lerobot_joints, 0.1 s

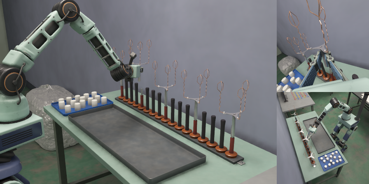R joints -2 47 -18 104 -43 -63 31, 755 5 245, 89 40 -20, 41 -91 -1, 13. Torso joints 303. Base. Camera -505 -1156 696, 70 64 -32, 67 -74 -2
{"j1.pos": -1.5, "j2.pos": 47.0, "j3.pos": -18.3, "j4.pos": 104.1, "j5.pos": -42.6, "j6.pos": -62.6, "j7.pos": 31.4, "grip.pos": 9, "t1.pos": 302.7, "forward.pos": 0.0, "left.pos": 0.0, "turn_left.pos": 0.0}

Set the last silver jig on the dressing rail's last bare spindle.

{"j1.pos": 0.0, "j2.pos": 51.8, "j3.pos": -17.1, "j4.pos": 100.1, "j5.pos": -41.2, "j6.pos": -66.4, "j7.pos": 29.8, "grip.pos": 0, "t1.pos": 302.9, "forward.pos": 0.0, "left.pos": 0.1, "turn_left.pos": 0.0}
